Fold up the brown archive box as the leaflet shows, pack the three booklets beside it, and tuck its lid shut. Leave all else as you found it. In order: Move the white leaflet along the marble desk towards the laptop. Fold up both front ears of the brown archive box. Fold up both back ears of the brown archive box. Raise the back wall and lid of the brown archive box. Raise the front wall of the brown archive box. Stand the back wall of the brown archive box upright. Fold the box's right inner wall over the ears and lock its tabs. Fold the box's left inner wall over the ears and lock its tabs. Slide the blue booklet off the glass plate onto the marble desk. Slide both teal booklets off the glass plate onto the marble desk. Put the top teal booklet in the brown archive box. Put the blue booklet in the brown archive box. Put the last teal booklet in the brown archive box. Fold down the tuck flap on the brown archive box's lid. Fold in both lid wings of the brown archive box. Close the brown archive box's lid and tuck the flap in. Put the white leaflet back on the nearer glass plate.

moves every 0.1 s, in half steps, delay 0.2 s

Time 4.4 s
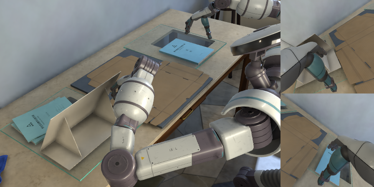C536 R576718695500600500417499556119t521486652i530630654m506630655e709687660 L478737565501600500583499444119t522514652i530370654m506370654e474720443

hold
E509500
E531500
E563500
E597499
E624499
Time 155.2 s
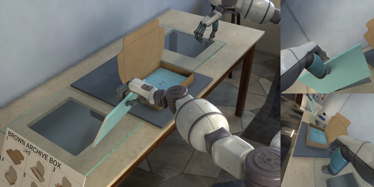C536 R589730700485599494408484464048t521524653i530592655m505592654e720705676 L480705528442574533565567464006t521460652i532434654m507433654e570676395

L541484604501518502500e457550558
L539482602503518503500e458550563
L541484601503518503500e461550566
L539484602503518503500e461546573
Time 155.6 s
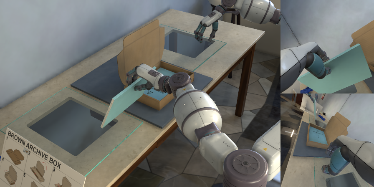C536 R589730700485599494408484464048t521524653i530592655m505592654e720705676 L488703552446574540559568456006t522460652i532435654m507433654e560688408

L539486602503516503500e463542574
L542488602503516503500e464534579
L543488600503518503500e468532578
L542492595503518503500e473530574
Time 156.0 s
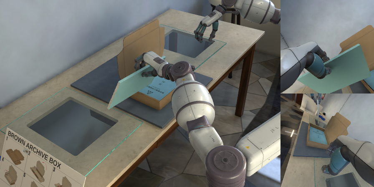C536 R589730700485599494408484464048t521524653i530592655m505592654e720705676 L497700575450573547553569450006t522460652i532435654m507433654e552697424

R502500499 L542498592501518502500
L543500591501520502500t505476492
L543502591503520500500
L544504588503518500500e484518572
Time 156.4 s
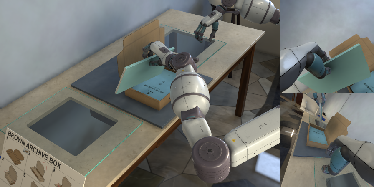C536 R589730700485599494408484464048t521524653i530592655m505592654e720705676 L506700596456572554545569443006t522460652i532435654m507433654e546703441

L539504576501514502500e486512565
L536502563501510502500e491514556
L530506550503506500500e497518547
L526504541
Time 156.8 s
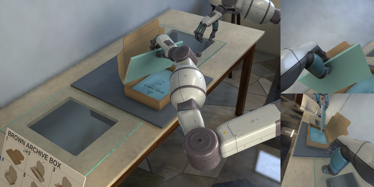C536 R589730700485599494408484464048t521524653i530592655m505592654e720705676 L515701615463572558538569438006t522460652i532435654m507433654e543707456

L526506538501502502500
L523506535
L516502523
hold
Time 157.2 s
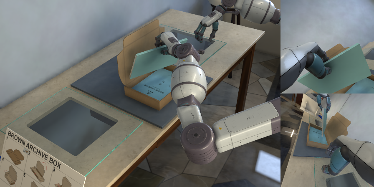C536 R589730700485599494408484464048t521524653i530592655m505592654e720705676 L521703625465572560536569438006t522460652i532434654m507434654e543710464

hold
hold
Lt505475491m500510494
hold
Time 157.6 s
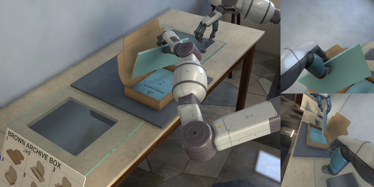C536 R589730700485599494408484464048t521524653i530592655m505592654e720705676 L522704627464572560536569438006t522460652i532435654m507434654e543711466

L502498499
L499498498
L499498498
hold
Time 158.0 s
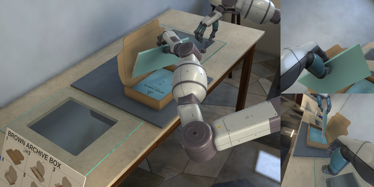C536 R589730700485599494408484464048t521524653i530592655m505592654e720705676 L522704627465572560536569438006t523460652i532434654m507434654e543711466

hold
L508516494
L511536488
L511548488e511526486
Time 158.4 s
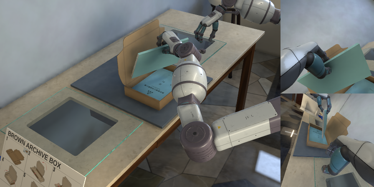C536 R589730700485599494408484464048t521524653i530592655m505592654e720705676 L522704626464572560536569438006t523460652i532434654m507434654e543712465

L506546495501496502500e511526494
L500546510501490502500e515540516
L495542525501482502500
L488530539500472500500
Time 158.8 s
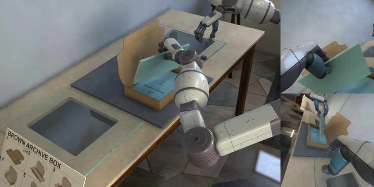C536 R589730700485599494408484464048t521524653i530592655m505592654e720705676 L523715625463572559537569438006t523460652i532434654m507434654e546719464

L486516550500464500500
L486506550501462502500e521540604
L491508543503466503500e521532592
L504520517504478505500e521530548
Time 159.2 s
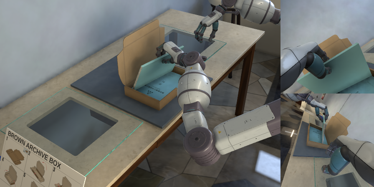C536 R589730700485599494408484464048t521524653i530592655m505592654e720705676 L520722634452573549550569447005t523460652i532434654m507434654e550729483

L518536493505492506500
L533556473506498508500
L541574464506500508500e530550458
L533562473505500506500t506475491i497517492m499508496e523536465
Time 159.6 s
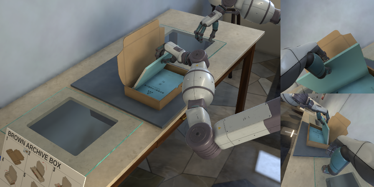C536 R589730700485599494408484464048t521524653i530592655m505592654e720705676 L521728636444570545554572456005t523460652i532435654m507434653e555737486

L518542488500500503500t504480494i498512495m500505498
L512532493t502492498i499503499m500501500
L516530492t500499500i501498501m501498501
L512522493497498497500i501497501
